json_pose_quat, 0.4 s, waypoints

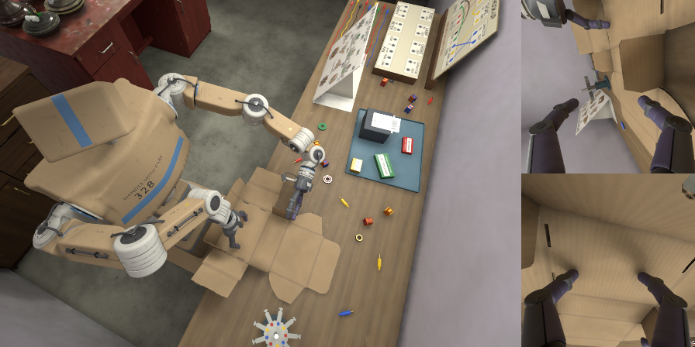R 423 -25 818, 22 4 -97, -18 98 0, 89, tips 0 -53 146, 0 53 146. L 573 88 893, 4 -95 -30, 16 30 -94, 89, tips 0 53 146, 0 -52 146. Base. Camera 604 -187 1785, -20 39 -90, 91 41 -3
{"right": {"position": [0.423, -0.025, 0.818], "rotation": [0.111, -0.090, 0.990, 0.012], "gripper": 0.089, "thumb": [0.000, -0.053, 0.146], "index": [0.000, 0.053, 0.146]}, "left": {"position": [0.573, 0.088, 0.893], "rotation": [0.064, 0.055, 0.804, -0.588], "gripper": 0.089, "thumb": [0.000, 0.053, 0.146], "index": [0.000, -0.052, 0.146]}, "base": [0.000, 0.000, 0.000]}

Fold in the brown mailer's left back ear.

{"right": {"position": [0.422, -0.025, 0.811], "rotation": [0.110, -0.089, 0.990, 0.006], "index": [0.000, 0.053, 0.147]}, "left": {"position": [0.576, 0.072, 0.893], "rotation": [0.073, 0.054, 0.810, -0.579], "thumb": [0.000, 0.054, 0.146], "index": [0.000, -0.053, 0.146]}}
